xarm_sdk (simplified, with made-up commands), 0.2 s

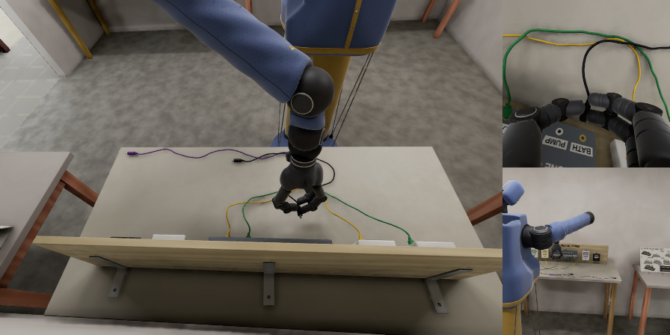R 836 -106 940, 22 5 -97, -39 92 -4, 3, tips 0 -14 159, 15 12 159, -15 11 161. Camera 1126 -166 1570, -55 -13 -83, -14 99 -6
arm.set_servo_cartesian([835.7, -105.7, 940.0, -177.6, 13.1, -156.8])
arm.set_gripper_position(17)
arm.move_thumb(0.0, -13.7, 158.6)
arm.move_index(15.2, 12.3, 158.7)
arm.move_middle(-15.2, 11.4, 160.8)

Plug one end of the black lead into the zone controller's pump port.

arm.set_servo_cartesian([876.6, -127.9, 930.2, -178.2, 8.8, -162.8])
arm.set_gripper_position(0)
arm.move_thumb(0.0, 4.3, 147.6)
arm.move_index(15.2, 2.2, 153.3)
arm.move_middle(-15.2, -5.4, 151.6)
